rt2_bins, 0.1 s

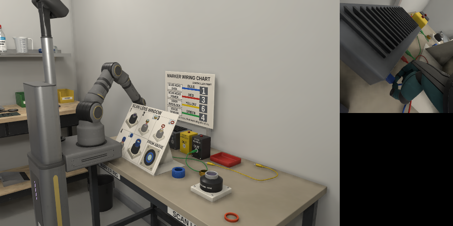R 470 83 37, 7 25 -97, -3 -97 -25, 0, tips 12 30 90, 16 42 92, 6 37 53. Base. Camera -483 -1226 531, 64 74 -21, 76 -65 0

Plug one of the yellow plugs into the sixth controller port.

0 126 128 128 128 128 128 255 128 128 128 128 128 128 128 128 128 128 128 128
